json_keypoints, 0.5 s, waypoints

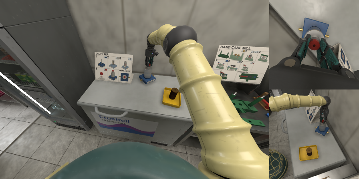R 975 83 199, 0 0 -100, -68 73 0, 31. Camera 130 20 657, 69 17 -70, 24 -97 0
{"arm": {"points": [974.6, 83.7, 318.8, 992.0, 64.5, 198.9, 957.4, 101.7, 198.7]}}

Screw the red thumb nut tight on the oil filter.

{"arm": {"points": [974.0, 83.7, 318.9, 1008.2, 80.3, 198.9, 939.9, 85.5, 198.9]}}
